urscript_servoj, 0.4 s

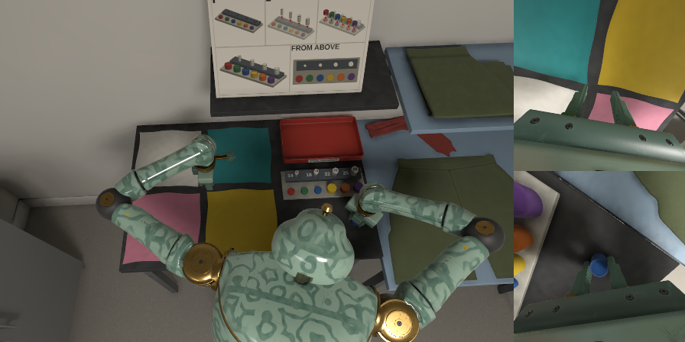R joints 125 41 -121 121 114 -78 125, 462 -174 16, 0 0 -100, -45 -89 0, 29. L joints 111 78 -89 124 132 -115 12, 438 356 97, 0 0 -100, -95 -31 0, 43. Torso joints 170. Base. Camera -35 61 1197, 45 12 -89, 26 -96 0
servoj([2.1752, 0.7076, -2.1146, 2.1119, 1.9871, -1.3678, 2.1901]) # right
rq_move(187) # right
servoj([1.9383, 1.3652, -1.5458, 2.1619, 2.3014, -2.0114, 0.2119]) # left
rq_move(156) # left
set_torso([0.170])
set_base([0.000, 0.000, 0.0000])

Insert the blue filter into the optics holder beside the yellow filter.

servoj([2.2309, 0.6979, -2.0941, 2.1100, 2.0691, -1.4018, 2.1877]) # right
rq_move(188) # right
set_base([0.000, 0.000, 0.0001])
